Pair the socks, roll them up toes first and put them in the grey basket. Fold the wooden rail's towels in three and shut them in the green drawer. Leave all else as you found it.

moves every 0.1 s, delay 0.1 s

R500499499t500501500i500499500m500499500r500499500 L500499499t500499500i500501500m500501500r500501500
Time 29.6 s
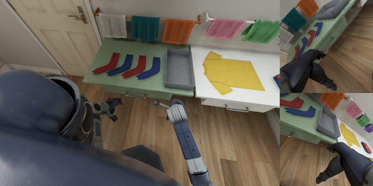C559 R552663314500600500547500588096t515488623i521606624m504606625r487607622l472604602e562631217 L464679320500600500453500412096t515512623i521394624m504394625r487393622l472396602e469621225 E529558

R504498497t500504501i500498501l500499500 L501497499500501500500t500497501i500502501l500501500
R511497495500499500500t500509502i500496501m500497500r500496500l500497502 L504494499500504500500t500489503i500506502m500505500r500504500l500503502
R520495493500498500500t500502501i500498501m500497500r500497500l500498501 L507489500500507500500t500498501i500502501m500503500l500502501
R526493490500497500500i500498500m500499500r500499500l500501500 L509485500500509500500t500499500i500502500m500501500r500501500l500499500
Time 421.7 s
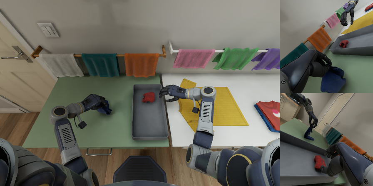C556 R542651340456588517418453532037t515521624i521573625m504573625r487573622l472576609e564630255 L448656326525592531442540428000t518452621i530446625m504446625r488451622l472449609e450631224 E500555

L500517482502494499500e478489460
L501516482502494499500
L501516482502495499500
L501516482502495499500
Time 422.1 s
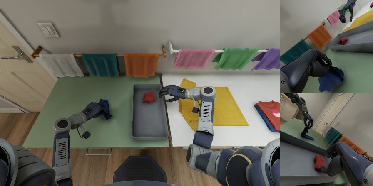C556 R542651340456588517418453532037t515521624i521573625m504573625r487573622l472576609e564630256 L448662320524591534449542425000t518452621i530446625m504446625r488451622l472449609e444627212 E500555

L502517482501494499500
L501517482501494500500
L501516482501494500500
L501516482501495499500
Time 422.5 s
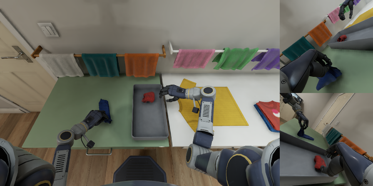C556 R542651340456588517418453532037t515521624i521573625m504573625r487573622l472576609e564630256 L449670312521590538456544422000t518452621i530446625m504446625r488451622l472449609e442622201 E500555

L501516481502495499500
L501516482502494499500
L501514483501495499500
L500512483501496500500
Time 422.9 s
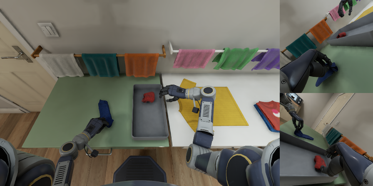C556 R542651340456588517418453532037t515521624i521573625m504573625r487573622l472576609e564630256 L449677305519589542463546419000t517452621i530446625m504446625r488451622l472449609e446618194 E500555

L500509486500496500500
L501507490500497500500
L500504495
L500501498
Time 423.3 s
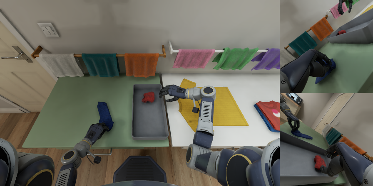C556 R542651340456588517418453532037t515521624i521573625m504573625r487573622l472576609e564630256 L449681299517588544468547418000t517452621i530446625m504446625r488451622l472449609e450616191 E500555

hold
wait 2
Lt502475486
L500499499499500500500t501484492i490512495m500506497r500497500l500497500
L500499499498500500500t499501500i491504498m500500499r500493500l500493500
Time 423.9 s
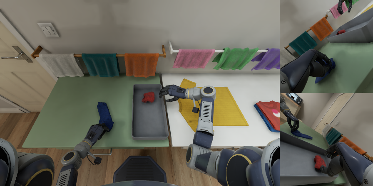C556 R542651340456588517418453532037t515521624i521573625m504573625r487573622l472576609e564630256 L449682299517588544468547417000t517452621i530445625m504446625r488451622l472449609e450616190 E500555

L500499499498500501500t498512503i493499500m500496500r500492500l500490500
L500499498498500501500t499517504i497497499m501493500r500492500e493497498
L500498498498500501500t499515503i498499499m501496500e492497498
L500498499498500501500t500511501i499493499m500493500r500493500l501493500e493498498
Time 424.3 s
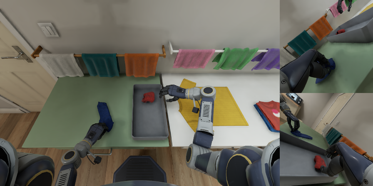C556 R542651340456588517418453532037t515521624i521573625m504573625r487573622l472576609e564630256 L449682298516590541468544416008t515464624i521442625m504441625r488442621l472440609e448615190 E500555

L501498500498500501500t500503500i500497500m500497500r500496500l501496500
L501498500498500501500t500504499i500494500m500494500r500493500l500493500
L500496499497499501500t500502499m500497500r500496500l500496500
L501491499496499501500t500504500i500495500m500496500r500495500l500495500
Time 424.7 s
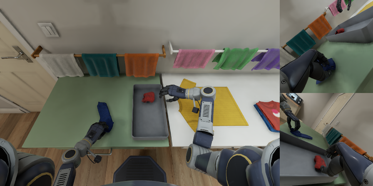C556 R542651340456588517418453532037t515521624i521573625m504573625r487573622l472576609e564630256 L450681299514591538467541415019t515471625i521437625m504436625r488436621l473434610e446614189 E500555

L501485500495498501500t500503500i500496500m500497500r500496500l500496500
L501479501494496502500t500503500i500497500m500497500r500496500
L501478502494495502500t500503500i500498500m500497500l500498500
L500484505495493501500
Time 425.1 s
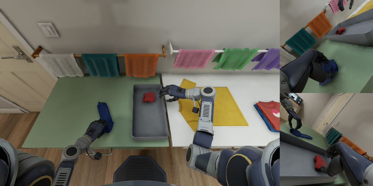C556 R542651340456588517418453532037t515521624i521573625m504573625r487573622l472576609e564630256 L450675299511594531469533411028t514475624i521431625m504431625r488430621l472429610e442612187 E500555

L498491509495490501500i500499500l500499500
L496495515495489501500
L493496520495488501500i500499500r500499500l500499500
L491496524495488500500
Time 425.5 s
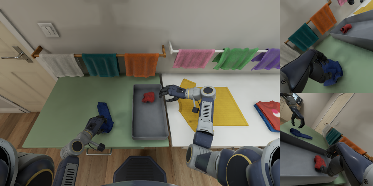C556 R542651340456588517418453532037t515521624i521573625m504573625r487573622l472576609e564630256 L449670303506597525481525405032t514477624i521430625m504429625r488429621l472427610e451616191 E500555

L490496526496489500500t501501500m500499500
L491498527495489501500
L491499526495489501500
L491499525496489501500
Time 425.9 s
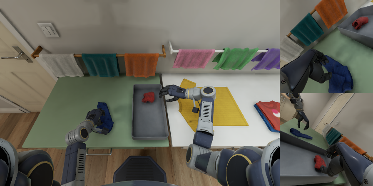C556 R542651340456588517418453532037t515521624i521573625m504573625r487573622l472576609e564630256 L444669316501599517501517401034t515478624i521429625m504429625r487428621l472427610e458626207 E500555

L492500523496489500500
L493502524495490499500
L492505525495490499500
L492508525496490499500
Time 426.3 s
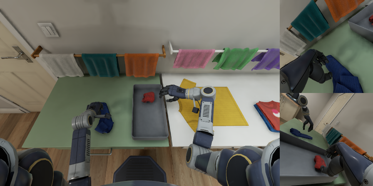C556 R542651340456588517418453532037t515521624i521573625m504573625r487573622l472576609e564630256 L440670327499600509517509402034t515478624i521429625m504428625r487428621l472427610e456631221 E500555

L493510523496490499500
L494511519496490499500
L495513514496491499500
L498514508497493500500
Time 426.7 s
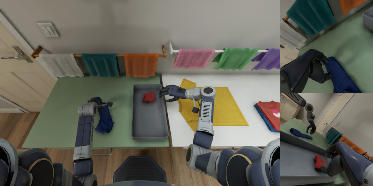C556 R542651340456588517418453532037t515521624i521573625m504573625r487573622l472576609e564630255 L437674335500600503530503405034t515478624i521429625m504428625r487428621l472427610e453632231 E500555

L500514503498495500500
L500513500
L500511499
L499506498
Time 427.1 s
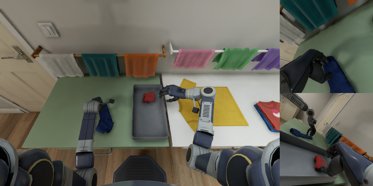C556 R542651340456588517418453532037t515521624i521573625m504573625r487573622l472576609e564630255 L437680338500600500537500407034t515478624i521429625m504428625r487428621l472427610e452632235 E500555

hold
L500500499
hold
hold
L500501499
